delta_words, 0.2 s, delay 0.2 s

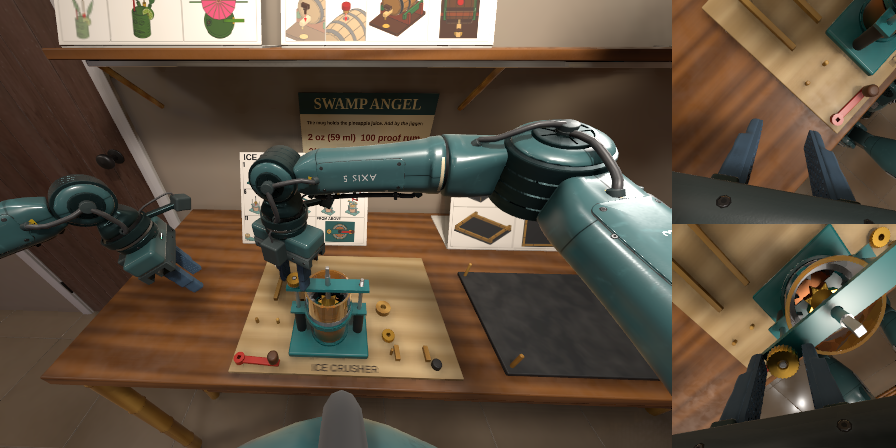R -77 348 293, 0 100 0, 86 0 -50, 34. L -280 366 312, 30 94 16, 47 0 -88, 41. Base. Camera 550, 0 61 80, 100 0 0

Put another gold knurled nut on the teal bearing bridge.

R right 0 ccw 50 B500500500
